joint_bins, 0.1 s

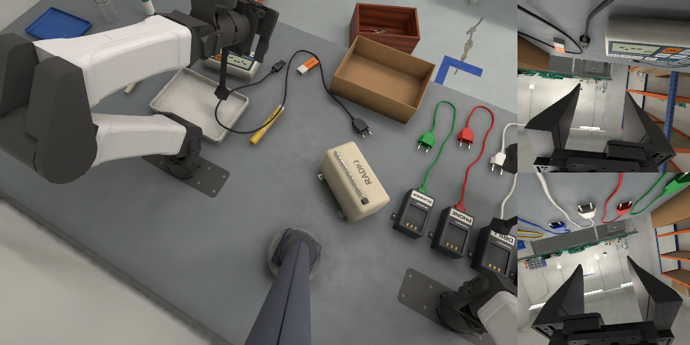R joints -7 -42 159 -4 77 -3, 356 -299 109, 92 12 -38, -11 99 4, 75. L joints 1 -37 152 5 90 -4, 358 300 104, 86 0 -50, 4 100 7, 75. Camera -102 19 590, 35 20 -91, 49 -87 0

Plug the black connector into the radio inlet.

128 128 128 128 128 128 255 130 131 127 129 130 129 129
